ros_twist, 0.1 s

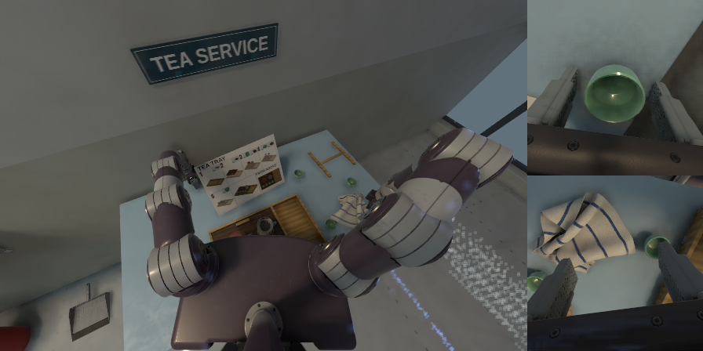R 292 -440 199, 0 0 -100, -73 69 0, 89. L 539 409 20, -1 0 -100, 78 63 -1, 78. Base. Head 0 57. Camera 13 0 905, 54 0 -84, 0 -100 0

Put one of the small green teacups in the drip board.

right_twist: {linear: {x: 0.000, y: 0.000, z: 0.000}, angular: {x: 0.00, y: 0.00, z: 0.00}}
right_gripper: {position: 0.089}
left_twist: {linear: {x: 0.007, y: -0.002, z: 0.000}, angular: {x: 0.00, y: 0.00, z: 0.00}}
left_gripper: {position: 0.041}
cmd_vel: {linear: {x: 0.000, y: 0.000}, angular: {z: 0.00}}
head: {pan: 0.00, tilt: 0.00}
